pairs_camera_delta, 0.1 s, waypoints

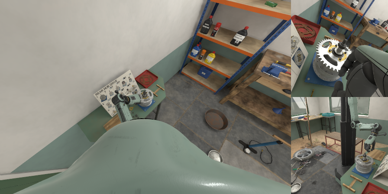R -100 48 954, -4 42 91, 89 -41 23, 5, tips 22 39 129, 24 73 130, 8 52 89, -13 48 80. Base. Head -3 58. Camera 992, 0 -53 -85

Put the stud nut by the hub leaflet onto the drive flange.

position x=-41 y=+11 z=+19 rotation rx=-0.5 ry=-2.4 rz=-2.9 grip=+1 thumb thumb_x=+0 thumb_y=+0 thumb_z=+0 index index_x=+0 index_y=+0 index_z=+0 middle middle_x=+0 middle_y=+0 middle_z=+0 ring ring_x=+0 ring_y=+0 ring_z=-1 | base forward=+0 left=+0 turn_left=+0.0 | head pan=+0.3 tilt=-0.1
